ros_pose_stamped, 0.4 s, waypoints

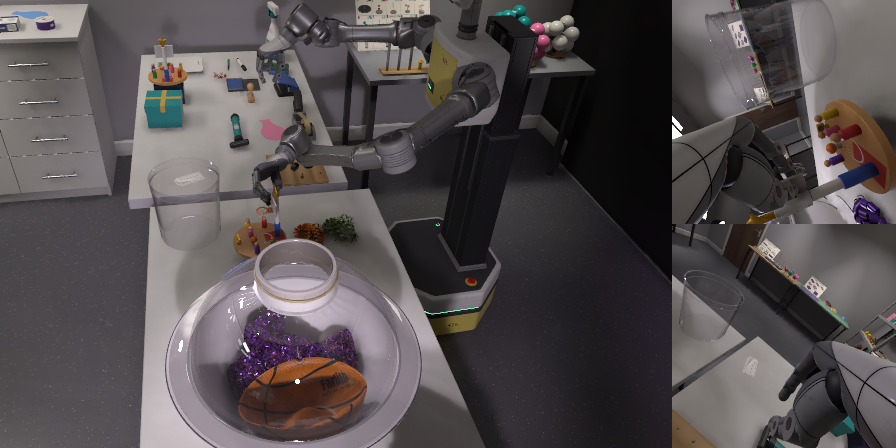R 711 -94 322, 7 0 -100, 99 10 7, 11, tips 15 31 134, 16 70 136, 7 47 80, -11 43 71. L 780 386 168, 1 94 -35, -100 1 0, 0, tips 17 -42 134, 26 -56 135, 6 -57 134, -11 -56 132. Base. Camera 966 1798 1204, -21 -76 -62, -97 23 5
right_pose: {position: {x: 0.7106, y: -0.0944, z: 0.3223}, orientation: {x: 0.670, y: 0.741, z: 0.022, w: 0.027}}
right_gripper: {position: 0.0108}
right_thumb: {thumb_x: 0.0154, thumb_y: 0.0314, thumb_z: 0.1341}
right_index: {index_x: 0.0163, index_y: 0.0699, index_z: 0.1359}
right_middle: {middle_x: 0.0069, middle_y: 0.0469, middle_z: 0.0801}
right_ring: {ring_x: -0.0106, ring_y: 0.0434, ring_z: 0.0714}
left_pose: {position: {x: 0.7801, y: 0.3864, z: 0.1683}, orientation: {x: -0.576, y: 0.584, z: 0.402, w: 0.406}}
left_gripper: {position: 0.0000}
left_thumb: {thumb_x: 0.0171, thumb_y: -0.0416, thumb_z: 0.1338}
left_index: {index_x: 0.0260, index_y: -0.0559, index_z: 0.1352}
left_middle: {middle_x: 0.0059, middle_y: -0.0566, middle_z: 0.1343}
left_ring: {ring_x: -0.0113, ring_y: -0.0563, ring_z: 0.1319}
base: {forward: 0.0000, left: 0.0000, turn_left: 0.000}

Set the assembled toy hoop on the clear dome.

right_pose: {position: {x: 0.7105, y: -0.0941, z: 0.3223}, orientation: {x: 0.671, y: 0.741, z: 0.023, w: 0.025}}
right_gripper: {position: 0.0104}
right_thumb: {thumb_x: 0.0152, thumb_y: 0.0310, thumb_z: 0.1343}
right_index: {index_x: 0.0161, index_y: 0.0696, index_z: 0.1358}
right_middle: {middle_x: 0.0067, middle_y: 0.0463, middle_z: 0.0799}
right_ring: {ring_x: -0.0105, ring_y: 0.0434, ring_z: 0.0715}
left_pose: {position: {x: 0.7802, y: 0.3861, z: 0.1740}, orientation: {x: -0.572, y: 0.587, z: 0.399, w: 0.412}}
left_gripper: {position: 0.0009}
left_thumb: {thumb_x: 0.0198, thumb_y: -0.0685, thumb_z: 0.1219}
left_index: {index_x: 0.0220, index_y: -0.0417, index_z: 0.1286}
left_middle: {middle_x: 0.0055, middle_y: -0.0514, middle_z: 0.1310}
left_ring: {ring_x: -0.0116, ring_y: -0.0494, ring_z: 0.1287}
base: {forward: 0.0000, left: 0.0002, turn_left: 0.001}
